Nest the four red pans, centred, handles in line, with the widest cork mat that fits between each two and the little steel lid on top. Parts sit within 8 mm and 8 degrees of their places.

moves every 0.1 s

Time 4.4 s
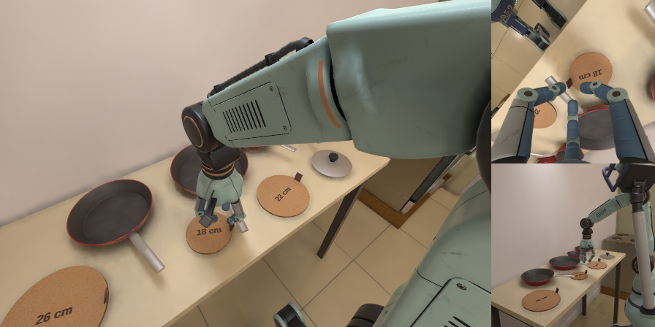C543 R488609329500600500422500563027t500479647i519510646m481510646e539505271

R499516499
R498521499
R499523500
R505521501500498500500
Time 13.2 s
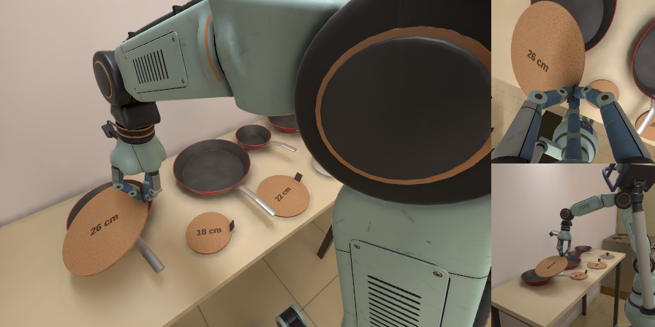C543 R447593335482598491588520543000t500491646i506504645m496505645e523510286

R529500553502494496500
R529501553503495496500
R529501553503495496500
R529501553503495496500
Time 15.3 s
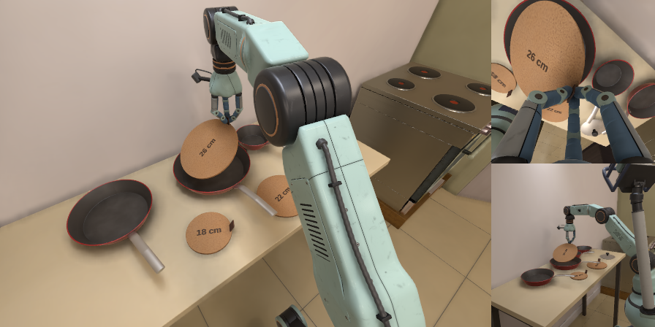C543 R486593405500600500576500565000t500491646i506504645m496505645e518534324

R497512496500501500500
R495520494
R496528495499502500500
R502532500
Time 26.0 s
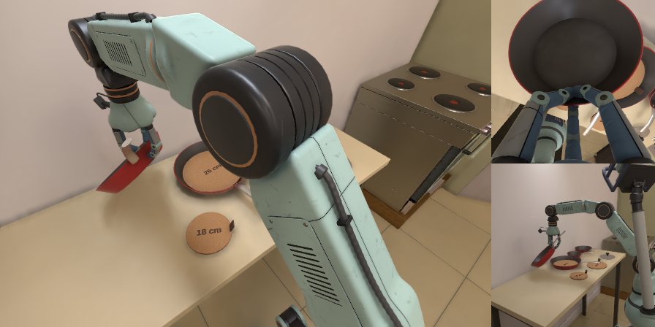C543 R442589362501600500582500557000t500495645i506502646m491505645e504525302

R545497528501503500500m526484480
R545497528
R544498528500502501500m525484480
R544498528501502501500
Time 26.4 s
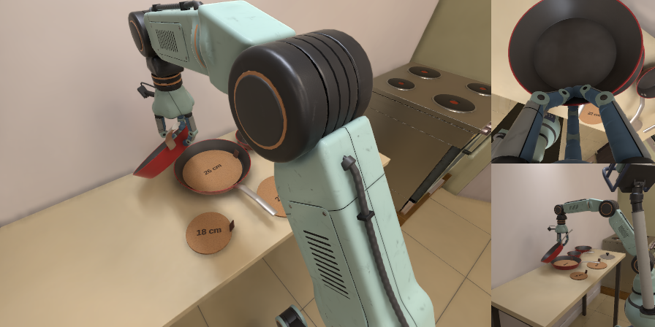C543 R461589374501600499584500554000t500495645i506502646m491505645e512522305

R543498527501502501500
R541497525501503501500
R535497522
R529498519501501500500
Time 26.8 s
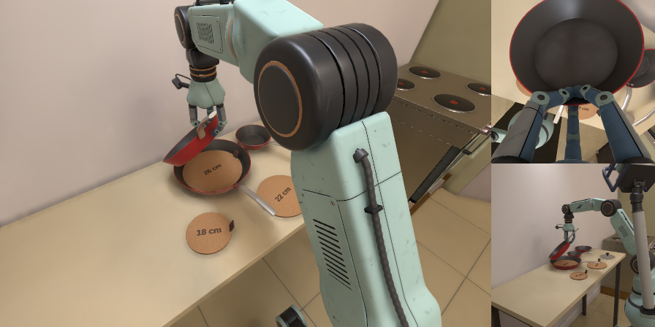C543 R478589385501600500586500552000t500495645i506502646m491505645e518521307

R521498513501501500500
R514498509
R507498504
R502498501
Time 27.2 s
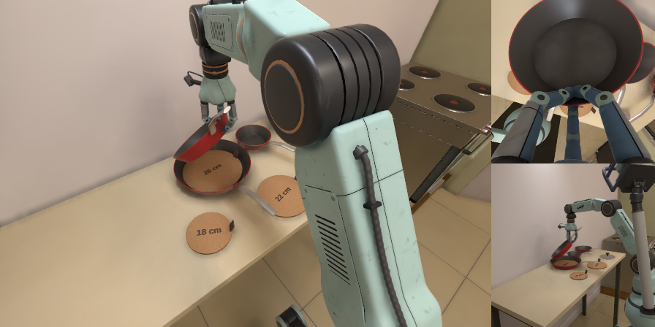C543 R483589388501600500586499551000t500495645i506502646m491505645e520522309

hold
hold
R500498500501500502500m524484481
hold
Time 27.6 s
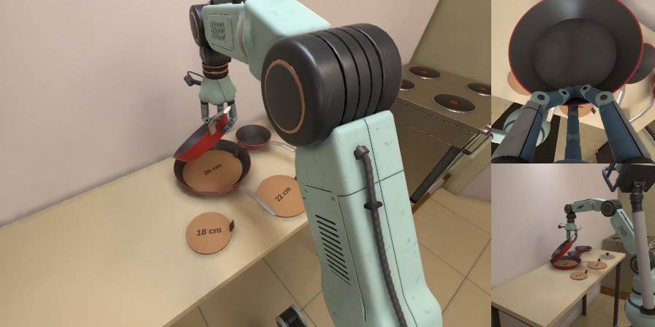C543 R483589388501600501586499551000t500495645i506502646m491505645e520522309

Rt500521485
R500497499
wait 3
Ri471486475
R500502499500501502500
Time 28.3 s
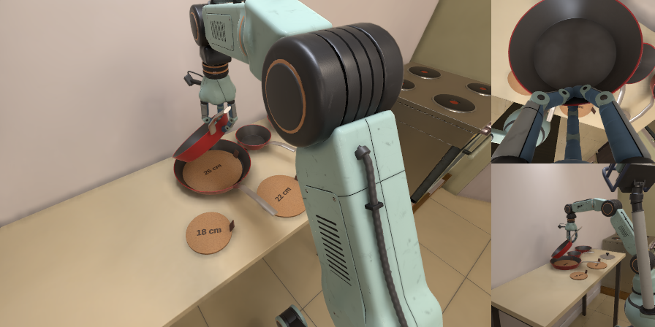C543 R483589388501600501586499551000t500495645i506502646m491505645e520521309

R499508499500502502500
R498517499500503501500
R497526498500503501500
R503531496
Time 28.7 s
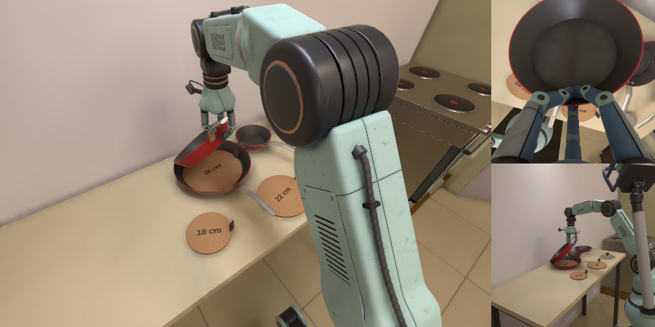C543 R482597388500600500588500548000t500495645i506502646m491505645e519522310

R514531493m524484482
R520531491
R517534493501501501500
R511537496t500520487i473485477
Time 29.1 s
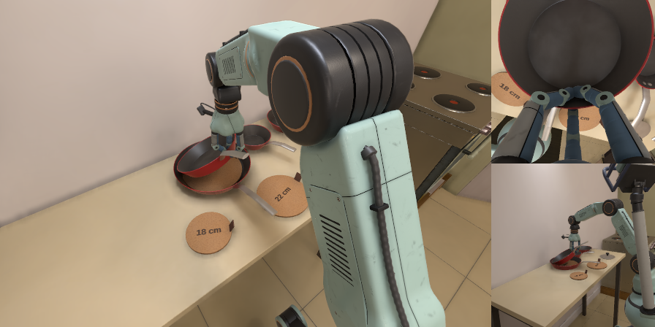C543 R488612385499600500588501547000t500495645i506503646m491505646e521521309

R507536498
R506531498m524484481
R505523498
R503517498m525483479
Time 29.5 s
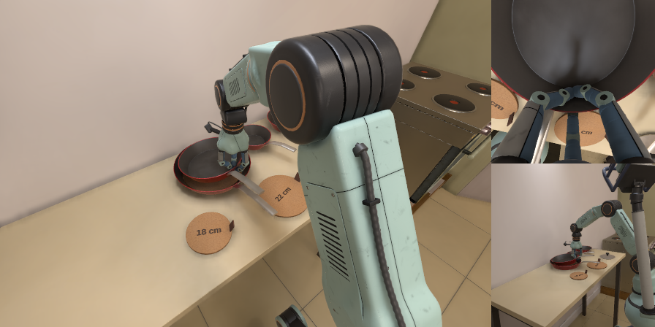C543 R491625384498600501588501547000t500495645i507502646m489506647e521522311

R502514498
R502509499m529484476
R501504499499500499500
hold
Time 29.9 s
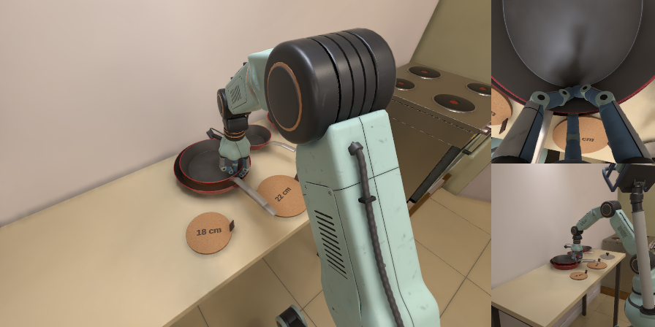C543 R492630383498600500588501547000t500495645i507502646m489506647e520523312

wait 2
R500500500t500517488i475487479m527484478
Rt500506495i487494490m516491488
Rt500493501i502503499m502499497
Rt500489502i508506501m497502499
hold
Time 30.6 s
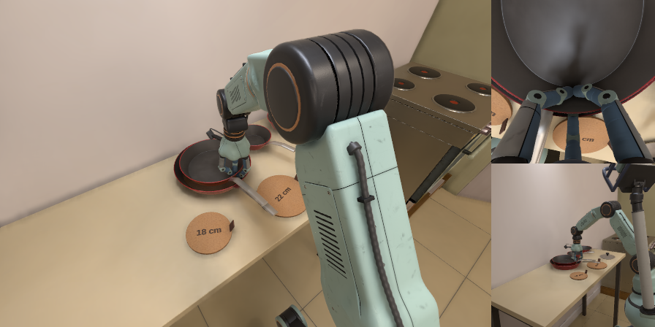C543 R492630383499600500588501547007t500489645i509504645m488507646e520524313

R501499500500500499500t500494502i506505502m497502500
Ri502502501
Rt500499500m497502500
Rm497502501
hold
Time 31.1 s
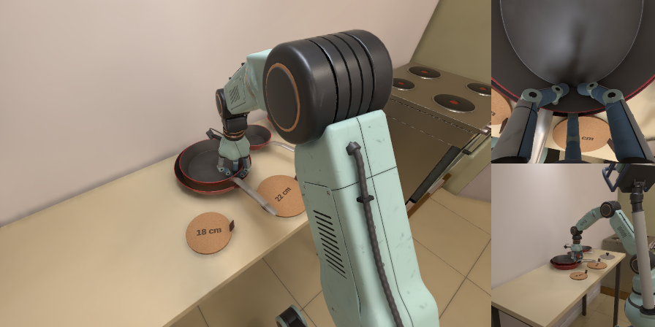C543 R492630383500600500588500547017t500484646i514508647m486508646e520524313

hold
R502496498
R504491496500500501500
R507489495
